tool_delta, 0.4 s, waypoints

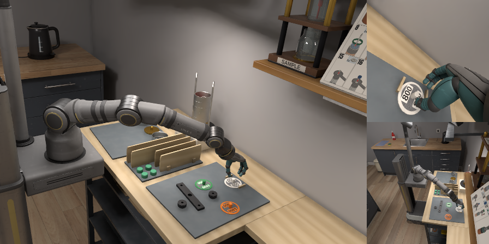R 265 768 1140, 4 100 1, 94 -5 32, 32, tips 13 17 104, 20 62 105, 5 62 105. Base. Camera 1663, 4 44 90, 100 -8 0

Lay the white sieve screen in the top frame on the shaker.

R500499510500500500494t500504501i500497501m500496500 B500500500
